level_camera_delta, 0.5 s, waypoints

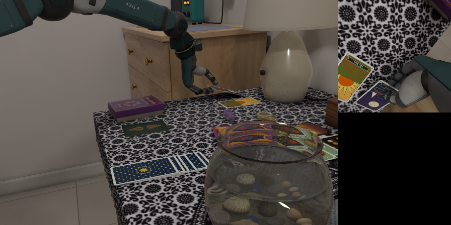R 125 249 980, 82 51 27, -54 83 9, 12, tips 15 33 124, 21 60 126, 4 61 125. Base. Camera 290, -2 32 95, 100 6 0

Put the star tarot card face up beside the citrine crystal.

R478489474508520505514t500494500i500506500m500507500 B501500500
